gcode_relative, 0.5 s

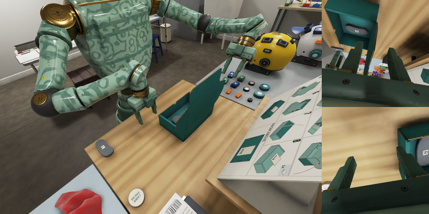R 398 -166 119, 10 0 -99, 0 100 0, 73. L 567 213 213, -3 -60 -80, 100 -3 -1, 43. Base. Camera 769 -422 591, -53 49 -69, 72 69 -7

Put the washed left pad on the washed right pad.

T1 G91 G1 X-56.6 Y-96.6 Z-7.5 A-0.2 B2.5 C1.5 S77.9
